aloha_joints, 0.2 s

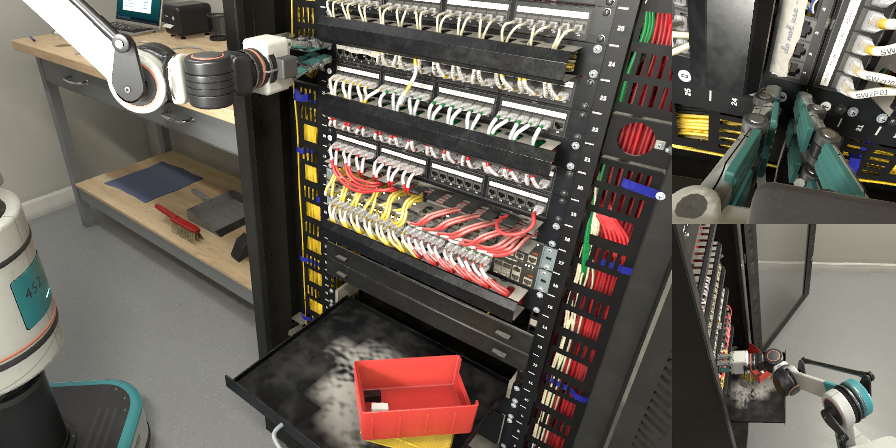R joints 12 24 136 89 61 0, 727 81 590, 65 76 -1, -1 -1 -100, 15. Torso joints 28. Camera 690 -920 810, 6 86 -51, 100 -8 0
[0.205, 0.427, 2.369, 1.561, 1.062, 0.002, 0.12, 0.028]

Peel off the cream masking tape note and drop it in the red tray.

[0.200, 0.435, 2.367, 1.561, 1.056, 0.002, 0.12, 0.028]
